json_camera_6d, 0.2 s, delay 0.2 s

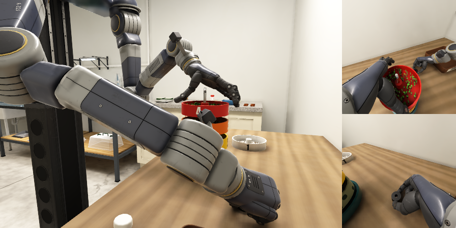R 154 185 428, 6 70 71, 100 0 -8, 13, tips 15 28 124, 15 66 125, 6 45 63, -10 42 56, -22 42 51. L 92 -24 574, -17 94 -29, -92 -5 38, 96, tips 15 36 107, 21 -130 107, 4 -130 108, -12 -131 105, -31 -125 83. Base. Camera 268, -1 -99 -16
{"right": {"position": [0.154, 0.185, 0.428], "rotation": [0.059, -0.711, 0.700, 0.997, 0.003, -0.081], "gripper": 0.013, "thumb": [0.015, 0.028, 0.124], "index": [0.015, 0.066, 0.125], "middle": [0.006, 0.045, 0.063], "ring": [-0.010, 0.042, 0.056], "little": [-0.022, 0.042, 0.051]}, "left": {"position": [0.092, -0.024, 0.574], "rotation": [-0.347, -0.329, -0.878, -0.922, -0.049, 0.383], "gripper": 0.096, "thumb": [0.015, 0.036, 0.107], "index": [0.021, -0.130, 0.107], "middle": [0.004, -0.130, 0.108], "ring": [-0.012, -0.131, 0.105], "little": [-0.031, -0.125, 0.083]}, "base": [0.000, 0.000, 0.000]}

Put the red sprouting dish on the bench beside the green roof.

{"right": {"position": [0.154, 0.186, 0.428], "rotation": [0.060, -0.710, 0.701, 0.997, 0.003, -0.081], "gripper": 0.018, "thumb": [0.015, 0.023, 0.124], "index": [0.015, 0.070, 0.126], "middle": [0.006, 0.045, 0.062], "ring": [-0.010, 0.042, 0.056], "little": [-0.022, 0.042, 0.051]}, "left": {"position": [0.092, -0.021, 0.575], "rotation": [-0.347, -0.328, -0.879, -0.922, -0.050, 0.383], "gripper": 0.096, "thumb": [0.015, 0.028, 0.115], "index": [0.021, -0.112, 0.121], "middle": [0.004, -0.110, 0.124], "ring": [-0.012, -0.109, 0.121], "little": [-0.028, -0.107, 0.100]}, "base": [0.000, 0.000, 0.000]}
